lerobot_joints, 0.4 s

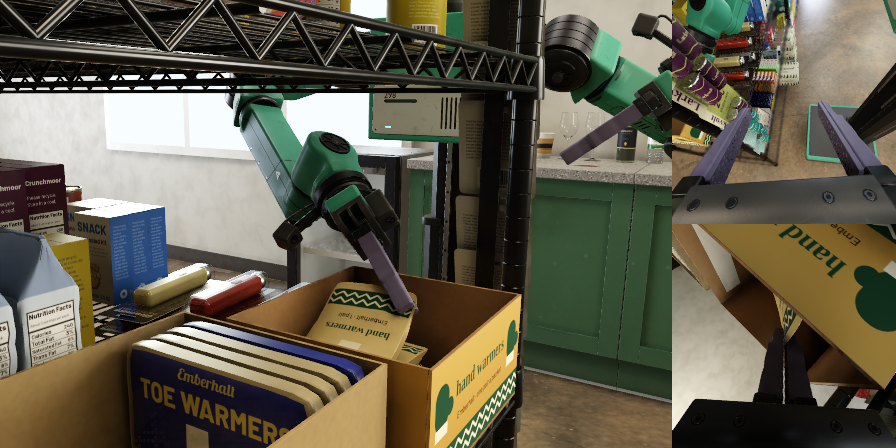R joints 82 10 -121 71 -6 -3 50, 567 175 95, 45 72 -53, -76 -1 -65, 2. L joints -43 46 59 118 -62 102 -77, 266 263 231, 16 -77 -62, -98 -17 -4, 80. Torso joints 764. Camera 1105 438 291, -83 -53 -19, -54 84 1
{"right_j1.pos": 82.3, "right_j2.pos": 10.4, "right_j3.pos": -120.5, "right_j4.pos": 70.8, "right_j5.pos": -5.5, "right_j6.pos": -3.1, "right_j7.pos": 50.2, "right_grip.pos": 2, "left_j1.pos": -42.6, "left_j2.pos": 45.7, "left_j3.pos": 59.3, "left_j4.pos": 118.3, "left_j5.pos": -61.8, "left_j6.pos": 101.8, "left_j7.pos": -77.1, "left_grip.pos": 100, "t1.pos": 764.0}

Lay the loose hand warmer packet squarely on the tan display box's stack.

{"right_j1.pos": 85.3, "right_j2.pos": 8.4, "right_j3.pos": -124.9, "right_j4.pos": 69.8, "right_j5.pos": -0.2, "right_j6.pos": 0.8, "right_j7.pos": 53.7, "right_grip.pos": 4, "left_j1.pos": -42.6, "left_j2.pos": 45.6, "left_j3.pos": 59.3, "left_j4.pos": 118.3, "left_j5.pos": -61.8, "left_j6.pos": 101.9, "left_j7.pos": -77.1, "left_grip.pos": 100, "t1.pos": 764.0}
